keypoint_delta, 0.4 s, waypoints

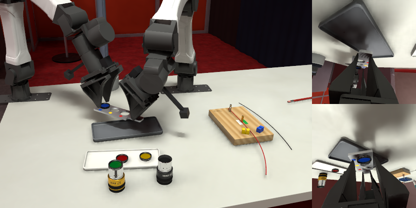R -159 403 842, 44 87 -21, 42 1 91, 41. L -51 417 782, -57 77 28, -46 -2 -89, 23. Camera 472, 0 44 90, 100 -1 0

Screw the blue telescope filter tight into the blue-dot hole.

R501498442553500604453494605 L500500501504500507494499490
